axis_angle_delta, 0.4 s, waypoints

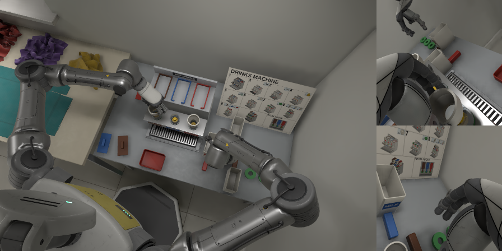R 564 -248 202, 0 -1 -100, 82 -58 0, 66, tips 12 10 134, 26 92 136, 7 92 136, -11 44 71. L 539 165 243, -1 1 -100, -4 100 1, 51, tips 13 -17 134, 26 -85 135, 7 -85 135, -11 -46 60. Base. Camera 258 -215 1271, 27 19 -94, 56 -83 0

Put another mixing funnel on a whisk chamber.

right position: 0.0 0.0 0.0; gripper: 6.6; thumb: 0.0 0.0 0.0; index: 0.0 0.0 0.0; middle: 0.0 0.1 0.0; ring: 0.0 0.0 -0.1
left position: 0.1 0.0 -1.2; gripper: 3.6; thumb: 0.0 -1.5 -0.2; index: 0.0 0.7 -0.1; middle: 0.0 0.7 -0.2; ring: 0.0 0.1 0.0
base: 0.0 0.0 0.0
